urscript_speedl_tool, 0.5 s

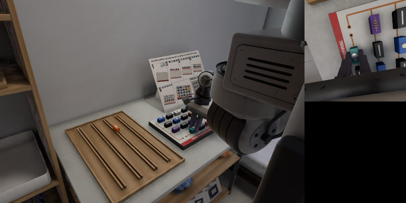R 191 475 688, -16 98 -12, -62 -1 79, 17. Base. Camera 522, 1 45 89, 100 -2 0

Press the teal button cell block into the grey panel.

speedl(in_tool([-0.003, 0.000, 0.015, 0.00, 0.00, 0.00]), a=5)
rq_move(255)
set_base([0.000, 0.000, 0.000])
